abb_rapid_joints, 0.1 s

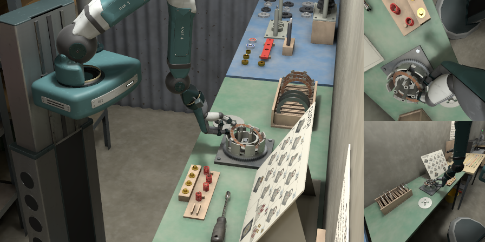R joints -45 47 137 -41 -171, 395 302 88, 74 60 -28, -28 -10 -95, 2, tips 15 34 124, 16 59 125, 6 43 70. Torso joints 774. Base. Camera 1182 -1097 1041, -50 71 -50, 83 56 -2
MoveAbsJ [-44.6,46.6,137.2,-40.6,-171.2], vmax, fine, tool0;
g_MoveTo 2.5;
Set_thumb [15.0,33.5,124.0];
Set_index [16.1,58.8,125.0];
Set_middle [6.5,43.2,70.5];
Set_torso [774.5];
Set_base [0.0,0.0,0.0];

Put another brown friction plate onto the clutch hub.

MoveAbsJ [-45.4,46.2,138.4,-41.3,-170.9], vmax, fine, tool0;
g_MoveTo 4.9;
Set_thumb [15.0,33.2,124.1];
Set_index [14.3,62.8,125.1];
Set_middle [6.5,43.2,72.5];
